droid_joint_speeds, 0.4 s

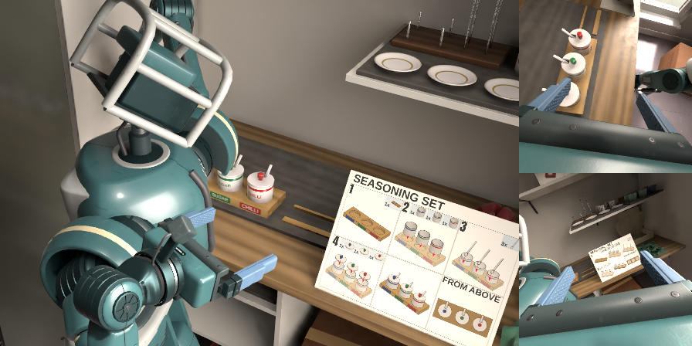R joints 48 47 31 133 -62 90 19, 278 -225 536, 45 88 -15, 88 -47 -11, 110. L joints 29 144 -147 93 -152 -82 15, -126 523 239, 63 -17 -76, -26 -97 -1, 110. Torso joints 471. Base. Camera 476 -875 1089, -21 81 -55, 96 28 4

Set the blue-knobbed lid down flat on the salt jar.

done
